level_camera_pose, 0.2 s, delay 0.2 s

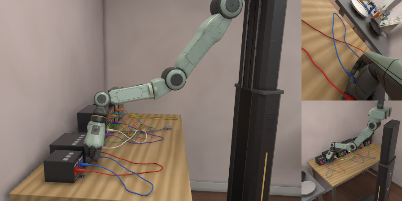R -236 490 1074, -16 94 29, -4 29 -96, 0, tips 24 42 129, 25 67 131, 8 55 75, -14 52 67. Base. Camera 525, 0 20 98, 100 -1 0
R441622518484594529496529404000t500500500i500500500m500500500r500500500 B500500500

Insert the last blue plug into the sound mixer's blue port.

R440622518480594529497529404000t500508496i502492495m500500501r500499500
